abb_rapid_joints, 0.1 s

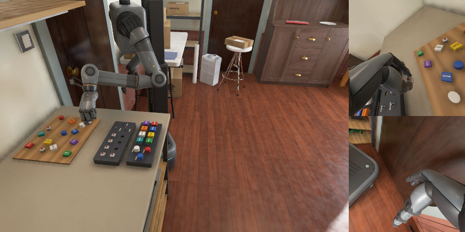R joints -59 14 0 97 45 -22 -40, 28 -368 568, -25 1 -97, 97 0 -25, 96, tips 17 -13 122, 29 106 123, 6 107 125, -18 107 121. L joints -22 23 7 128 -9 -94 69, 356 479 892, 1 1 -100, -29 -96 -1, 3, tips 15 -32 123, 25 -59 125, 6 -44 67, -13 -40 59. Torso joints 690. Base. Camera 271 1337 1468, -30 -76 -58, -93 36 1
T_ROB_R: MoveAbsJ [-58.8,13.6,0.0,97.5,45.4,-22.3,-39.9], vmax, fine, tool0;
T_ROB_R: g_MoveTo 96.0;
T_ROB_R: Set_thumb [16.8,-12.7,121.9];
T_ROB_R: Set_index [29.1,106.0,123.5];
T_ROB_R: Set_middle [5.6,107.0,124.6];
T_ROB_R: Set_ring [-18.0,106.8,121.1];
T_ROB_L: MoveAbsJ [-22.3,23.2,7.4,128.3,-9.5,-94.4,69.3], vmax, fine, tool0;
T_ROB_L: g_MoveTo 2.7;
T_ROB_L: Set_thumb [15.2,-32.2,123.3];
T_ROB_L: Set_index [24.6,-59.0,124.8];
T_ROB_L: Set_middle [5.6,-43.9,67.0];
T_ROB_L: Set_ring [-13.3,-40.1,58.9];
Set_torso [689.7];
Set_base [0.0,0.0,0.0];

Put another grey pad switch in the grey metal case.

T_ROB_L: MoveAbsJ [-24.7,23.8,15.6,128.8,-4.6,-93.1,65.6], vmax, fine, tool0;
T_ROB_L: g_MoveTo 0.0;
T_ROB_L: Set_thumb [17.9,-43.2,119.9];
T_ROB_L: Set_index [23.7,-48.7,121.0];
T_ROB_L: Set_middle [5.6,-43.9,65.2];
T_ROB_L: Set_ring [-13.2,-40.6,57.7];
Set_base [0.1,0.0,0.0];
